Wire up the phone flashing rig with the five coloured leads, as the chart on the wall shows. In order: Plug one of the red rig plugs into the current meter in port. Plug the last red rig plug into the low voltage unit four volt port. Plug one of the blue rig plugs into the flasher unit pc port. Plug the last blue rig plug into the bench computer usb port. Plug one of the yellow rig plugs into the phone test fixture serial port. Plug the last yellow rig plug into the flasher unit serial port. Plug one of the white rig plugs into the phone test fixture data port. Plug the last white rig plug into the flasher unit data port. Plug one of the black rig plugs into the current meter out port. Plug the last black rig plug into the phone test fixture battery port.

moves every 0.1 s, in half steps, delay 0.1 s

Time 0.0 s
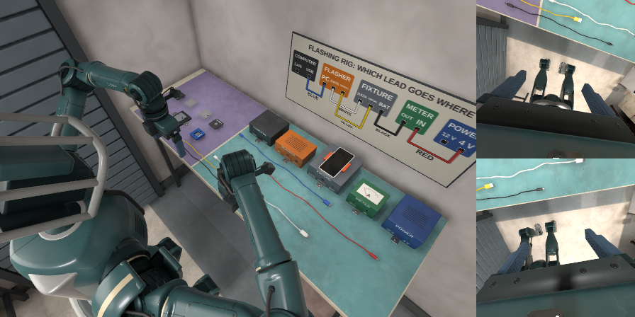C552 R494661325501600500574500433110e512619253 L438648378499600500574501433110e374606413

hold
B501499500
B502496500
B504493499
B506489498
B509486498
B511482498
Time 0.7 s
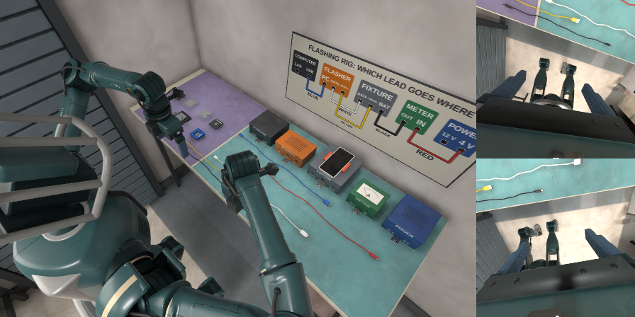C552 R497661324501600500574499433110e515618252 L441648377500600500574500433110e377606412

B512479497
B514475496
B515473496
B517471496
B518468496
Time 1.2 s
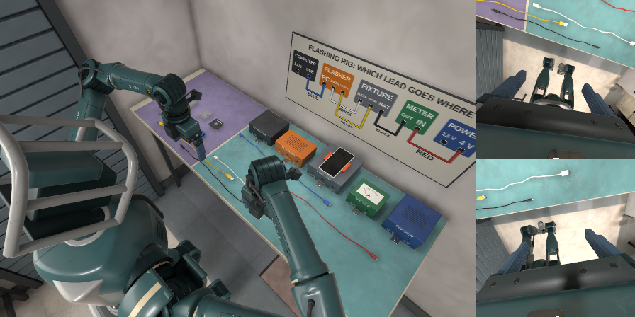C552 R511661320501600500573499432110e528618248 L455648373500600500573500432110e392606410

B520466495
B521464495
B522463495
B522462495
B522461494
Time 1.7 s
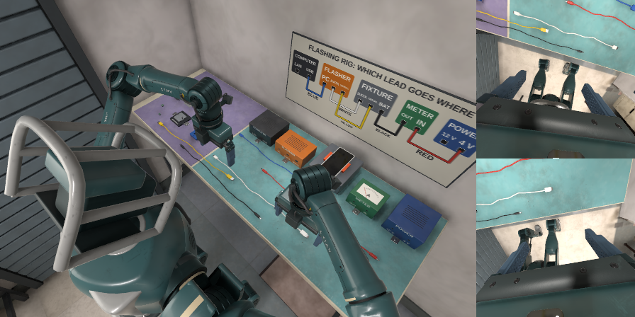C552 R532661314501600500572499431110e548618241 L478648368500600500572500431110e414606405

B523460494
B523460494
B523461494
B522462495
B522462495
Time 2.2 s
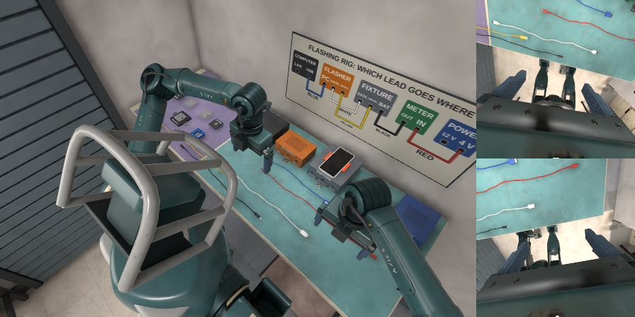C552 R556661305501600500571500429110e570619232 L503648361499600500571501429110e441606399

B521463495
B520465495
B519467495
B518469496
B516472496
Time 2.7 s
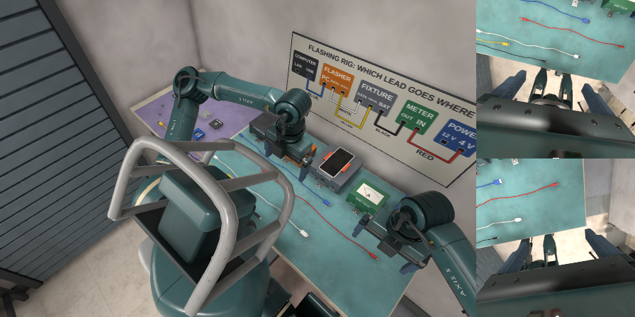C552 R578661298501600500569500428110e590619224 L526648354499600500569501428110e464606394

B515475496
B513478497
B511480497
B509483498
B508487498
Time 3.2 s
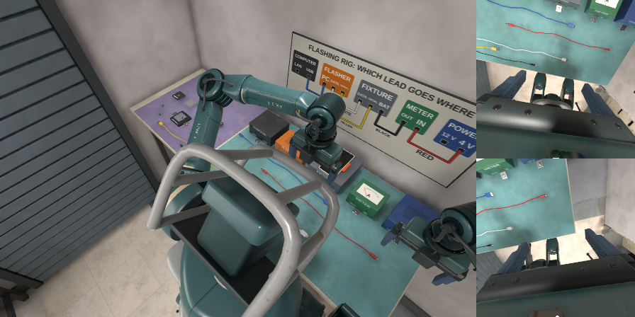C552 R593661292501600500568500427110e604619219 L541648349499600500568501427110e480606389

B506491499
B503495499
hold
hold
hold
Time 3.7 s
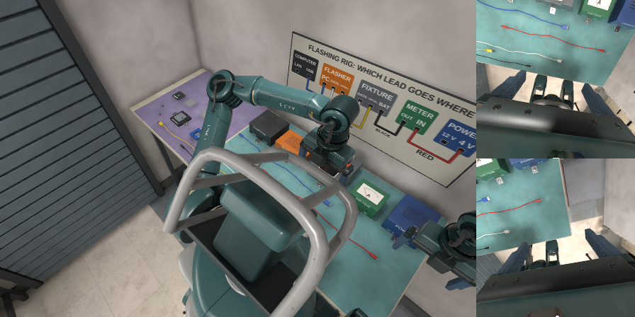C552 R597661290501600500568500427110e609619217 L546648347499600500568501427110e485606388

hold
hold
hold
R500502500500502500460 L499502501500498500460
R503508503500508500460 L493510513500492500460
R506518506500516500460 L484522527500484500460
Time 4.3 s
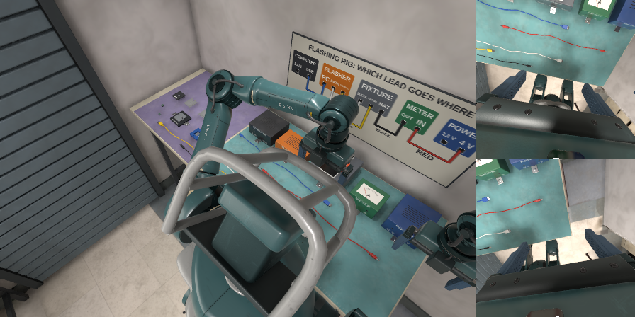C552 R597661290501600500568499426108e609619217 L546648347500600500569501427108e485606388

R508530511499526501460 L472536546499474499460
R511540514500534503460 L465546559499466499460
R514542517500536500460 L462548564500462500460
R512542516500536500460 L464550563500462500460e439528523
R512542516500538500460 L464550563500462500460e437528519
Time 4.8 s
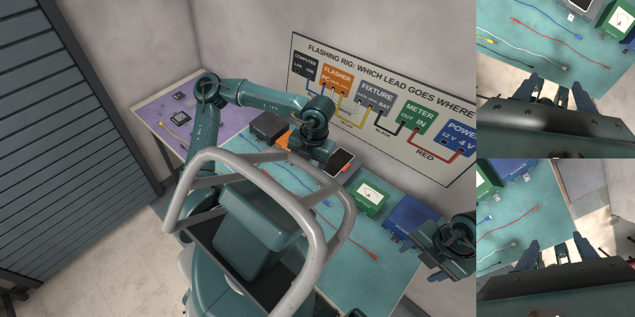C552 R600670293500600500548500412063e610620219 L539658359500600500584500446063e473613395

R514544514500538500466 L462548564500462500465e440532516
R515544516500538500500 L462548564501462501500e442536515
R514542517500536500500 L462550564500462500500e443536510
R512540516500536500500 L464550563500462500500
R512542516500538500500 L464550563500464500500
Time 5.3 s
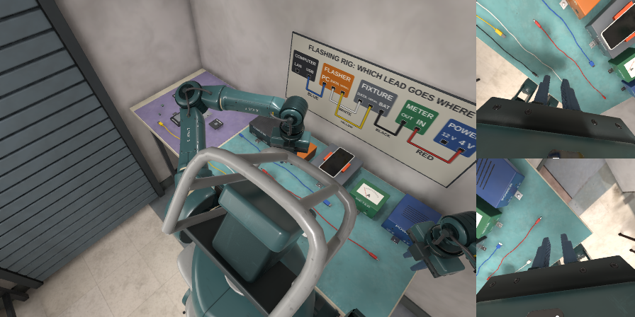C552 R604681297500600500515500401020e612622223 L528672376500600500598500479019e457622399

R514542514501538499500e504502518 L462550564501464501500
R514544514500536500500 L462548564500462500500
R514542514500536500500 L462548564500462500500
R511544514500538500500 L464550563500462500500
R510544513501538499500 L464550563500462500500
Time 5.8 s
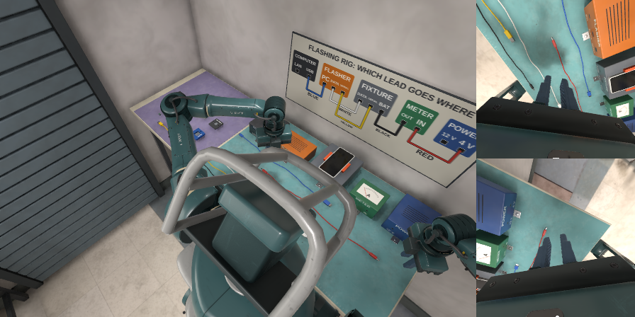C552 R607693301500600500480500402020e614624228 L518685393500600499599500514019e443632399

R510544510500536500500 L462550562503462500500
R510544510500536500500 L464554560503462500500e470522492
R508546509500538500500 L467560557500462500500e476514493
R506546506500538500500 L474566548500464500500e482518495
R504544504500536500500 L480570536500464500500e490518498
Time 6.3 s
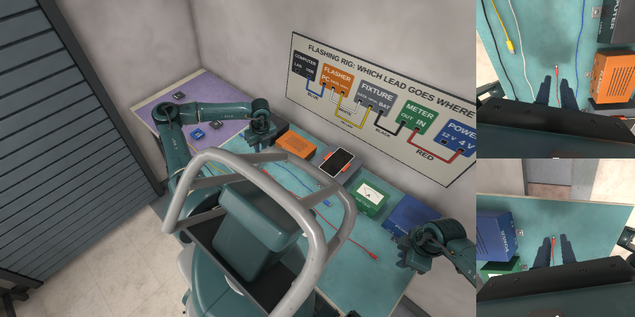C552 R610705304500600500448500415020e616627233 L508700409500600500588500547019e435638397

R503538503500528500500e507524507 L487562521500470500500
R501526501500520500500e506526503 L494546511500478500500
R500514500501512499500 L499524504
R500504500501504499500 L499508501501496499500
hold
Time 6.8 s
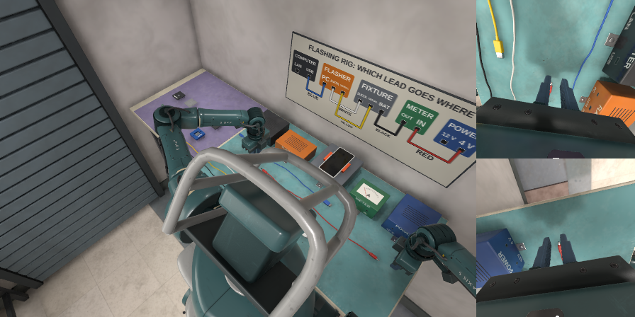C552 R610713305500600500429500429020e617632235 L505714415500600500575500566019e434642398

L500500500500500500500
hold
hold
hold
R490504510 L509504489
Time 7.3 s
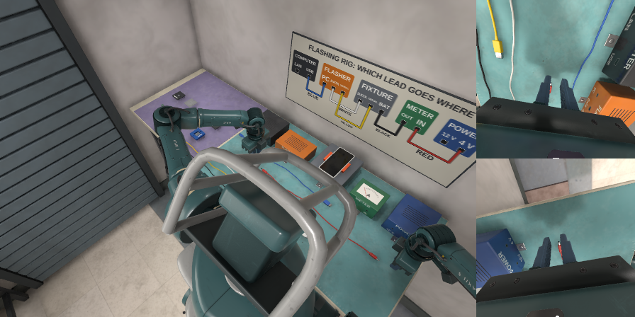C552 R610713305500600500429500429020e617632234 L505714415500600500574500567019e434642398

R480512519 L519512476
R468520531499502501500 L529520464
R464524535 L535524458
R466528533500502500500 L532528461
R471530528 L526530466
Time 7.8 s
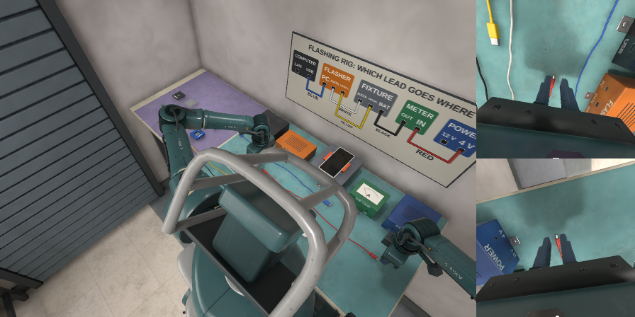C552 R604717311500600500429499430020e618633243 L510717408500600500575500567019e439642399

R484526515500502500500 L514526480
R494518506 L506518494
R499510499 L500510500
hold
hold
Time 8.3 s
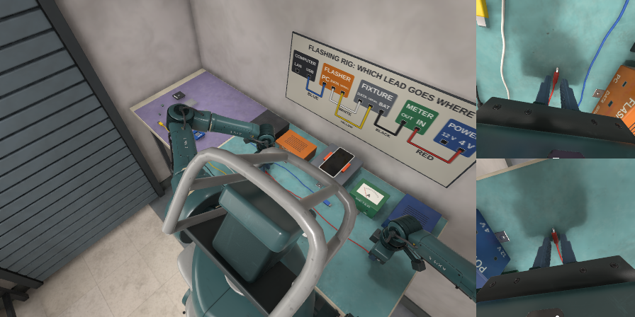C552 R600723315500600500428500431020e618636249 L514723404500600500575500567019e443643401

hold
R500502500 L500502500
R500506500 L500506500
R500512500 L500510500
R501512501 L500512500
R500512500 L500512500
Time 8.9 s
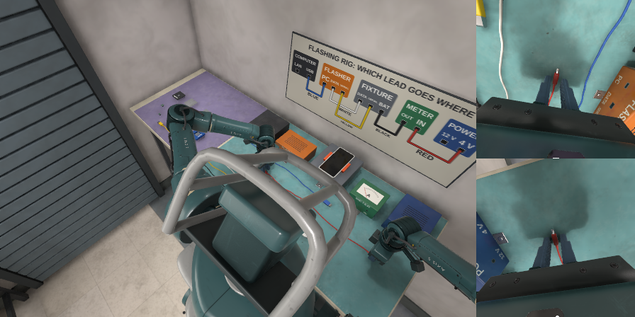C552 R600725314500600500428500431020e618637249 L514725404500600500575500567019e444643401

R500512500 L500512500
R500512500 L500512500
R500510500 L500512500
R500500500 L500496500
hold
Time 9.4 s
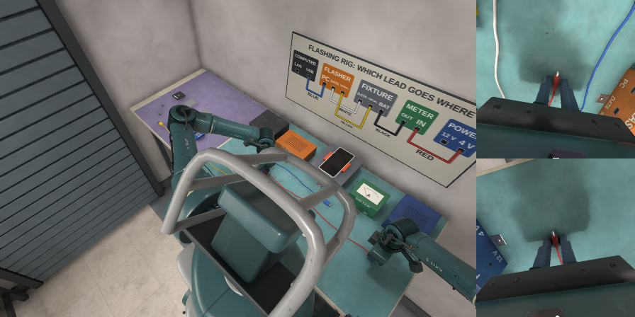C552 R600726314500600500428500431020e618638250 L514727404500600500575500567019e444644401

hold
L500500500
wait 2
L500502500
L500506500
L500510500
L500512500
